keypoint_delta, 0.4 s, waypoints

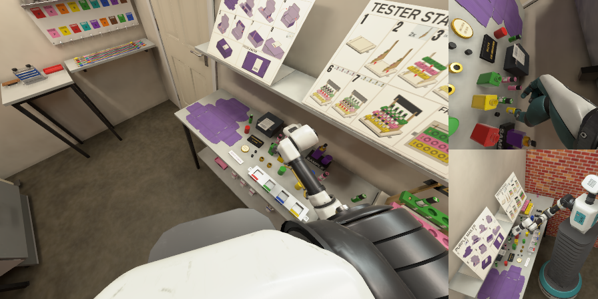R 329 573 444, 49 87 11, -23 0 97, 18, tips 15 24 124, 15 69 126, 6 43 74, -10 40 66, -21 40 59. Base. Head -14 55. Camera 711, 0 82 57, 100 0 0

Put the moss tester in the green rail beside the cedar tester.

R535548526503500515488501520t500500500i499500500m500500500r500500500l500500500 B500500500
